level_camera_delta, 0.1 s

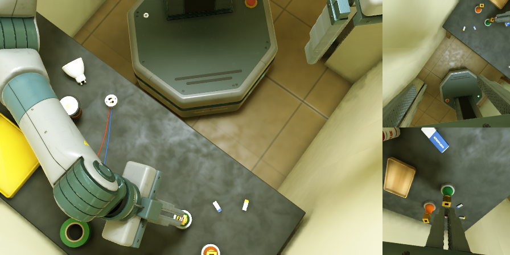R -39 832 8, 44 89 -14, 30 0 95, 7. L 220 513 221, 0 100 0, -99 0 -13, 128. Camera 944, -1 98 21, 100 1 0

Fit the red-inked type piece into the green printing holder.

R500502499500500500493 L500500500500500500500
